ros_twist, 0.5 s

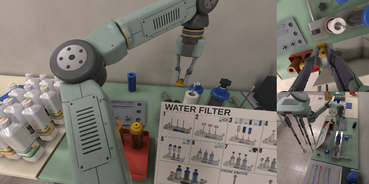R 671 -175 288, -1 0 -100, -43 -90 0, 19. Base. Camera 243 -1 544, 79 -1 -61, -1 -100 0

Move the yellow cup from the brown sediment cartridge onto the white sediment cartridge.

twist: {linear: {x: 0.051, y: -0.137, z: -0.002}, angular: {x: 0.00, y: 0.00, z: 0.24}}
gripper: {position: 0.014}
cmd_vel: {linear: {x: 0.000, y: 0.000}, angular: {z: 0.000}}
